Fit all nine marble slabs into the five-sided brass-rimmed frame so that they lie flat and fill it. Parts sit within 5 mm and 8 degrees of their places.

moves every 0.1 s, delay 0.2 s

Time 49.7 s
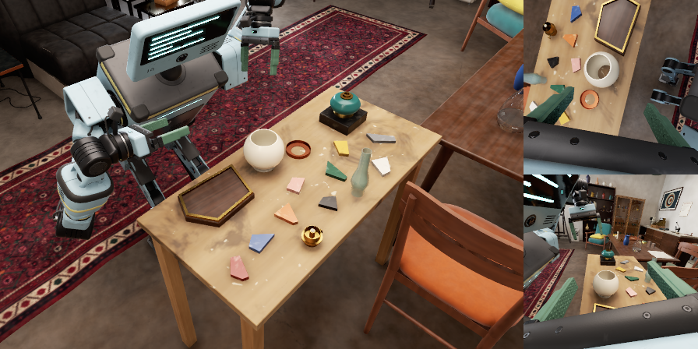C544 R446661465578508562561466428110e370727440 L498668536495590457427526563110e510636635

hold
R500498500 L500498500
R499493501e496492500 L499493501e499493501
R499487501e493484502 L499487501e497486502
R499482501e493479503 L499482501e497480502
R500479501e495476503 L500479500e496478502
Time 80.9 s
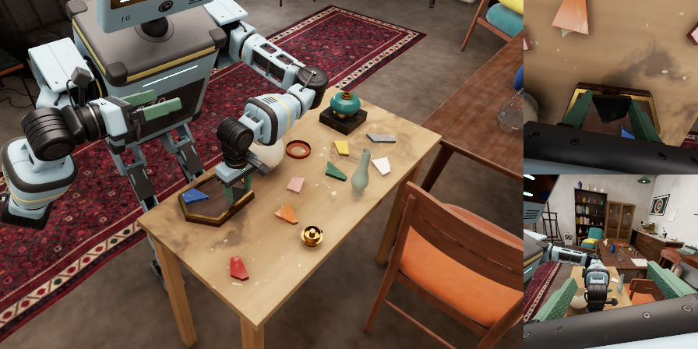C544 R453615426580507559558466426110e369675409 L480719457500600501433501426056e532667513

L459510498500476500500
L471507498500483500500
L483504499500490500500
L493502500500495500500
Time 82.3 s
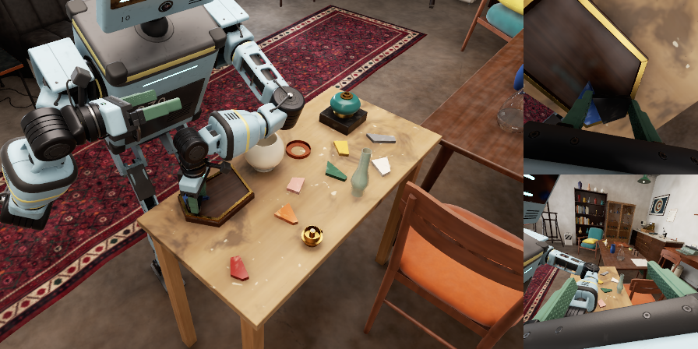C544 R453615426580507559558466426110e369675409 L455726455499600502478501403056e516675502

hold
L500501500
L500502500
L500503500
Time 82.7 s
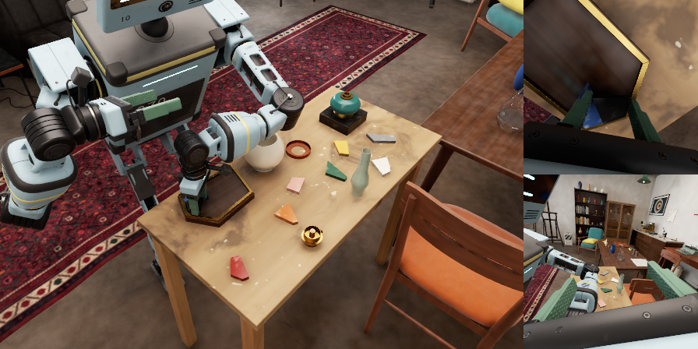C544 R453615426580507559558466426110e369675409 L455728455499600502478501403056e516676502

L500500500
hold
hold
hold
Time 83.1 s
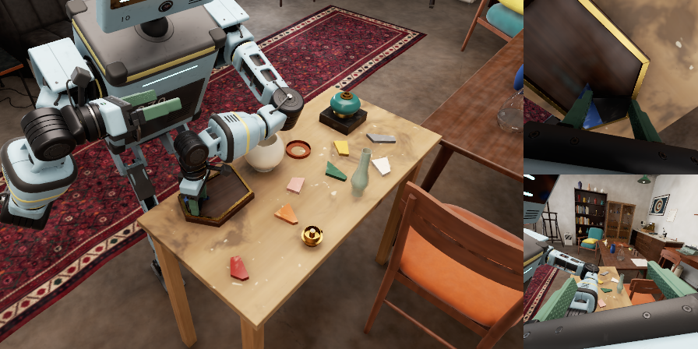C544 R453615426580507559558466426110e369675409 L455728455499600502478502403056e516676502

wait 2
L498500500
L497499500
hold
L499500500500500500510
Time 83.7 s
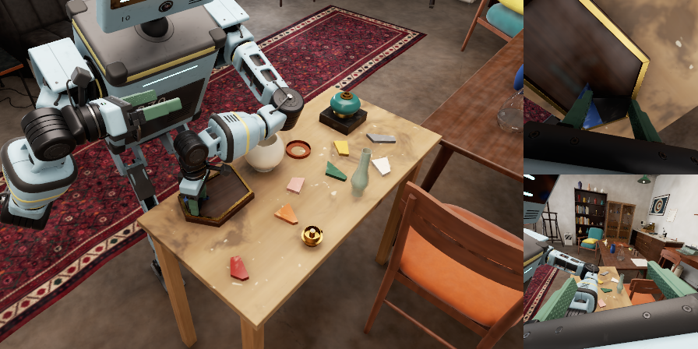C544 R453615426580507559558466426110e369675409 L455728455499600502478501403056e516676502

L500500500500500500509
hold
hold
hold
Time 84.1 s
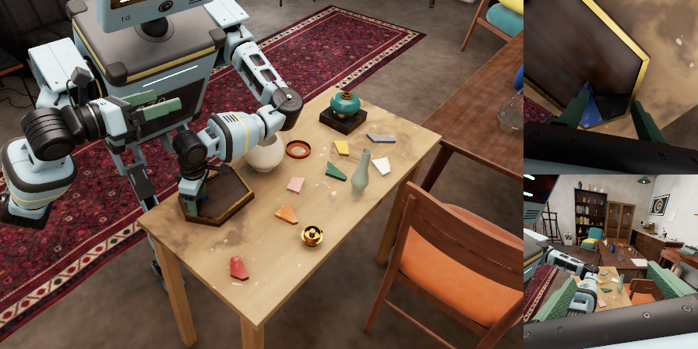C544 R453615426580507559558466426110e369675409 L454728455499600502478501403065e515676502

hold
L500498500
L500494499499500499500
L503490493496503498500
L508488485491506497500
L515487473484512495500
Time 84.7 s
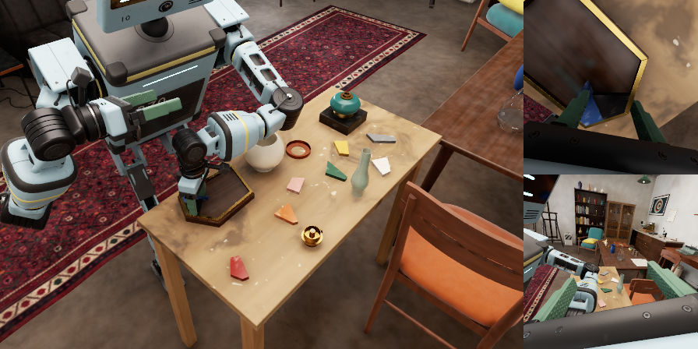C544 R453615426580507559558466426110e369675409 L454726455500600500477500403065e515675501

L521488462479517492500
L526491454479519489500
L528494449481521486500
L529496448486522485500e501485497
